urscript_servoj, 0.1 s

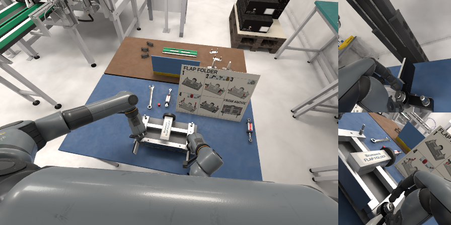R joints -33 22 -43 118 -28 -45 37, 326 -96 87, 5 1 -100, 97 22 5, 10, tips 16 28 123, 25 66 125, 6 43 72, -13 41 63. L joints 27 52 -56 101 92 -83 -106, 360 183 87, -4 -3 -100, 84 54 -5, 10, tips 16 -28 123, 25 -64 125, 6 -44 69, -13 -42 61. Torso joints 890. Base. Head 4 60. Camera 116 5 778, 50 3 -87, 7 -100 0
servoj([-0.5694, 0.3780, -0.7436, 2.0596, -0.4935, -0.7812, 0.6382]) # right
rq_move(228) # right
set_thumb([0.016, 0.028, 0.123]) # right
set_index([0.025, 0.066, 0.125]) # right
set_middle([0.006, 0.043, 0.072]) # right
set_ring([-0.013, 0.041, 0.063]) # right
servoj([0.4692, 0.9035, -0.9848, 1.7560, 1.6079, -1.4543, -1.8497]) # left
rq_move(230) # left
set_thumb([0.016, -0.028, 0.123]) # left
set_index([0.025, -0.064, 0.125]) # left
set_middle([0.006, -0.044, 0.069]) # left
set_ring([-0.013, -0.042, 0.061]) # left
set_torso([0.890])
set_base([0.000, 0.000, 0.0000])
set_head([0.0686, 1.0478])

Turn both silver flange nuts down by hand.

servoj([-0.3990, 0.6414, -0.8076, 2.1159, -0.1469, -0.7148, 0.4225]) # right
rq_move(226) # right
set_middle([0.006, 0.044, 0.075]) # right
set_ring([-0.013, 0.041, 0.066]) # right
servoj([0.3618, 0.9664, -0.8960, 1.8145, 1.6261, -1.2841, -1.6514]) # left
rq_move(228) # left
set_index([0.025, -0.065, 0.125]) # left
set_middle([0.006, -0.044, 0.074]) # left
set_ring([-0.013, -0.041, 0.065]) # left
set_base([0.000, 0.000, -0.0005])
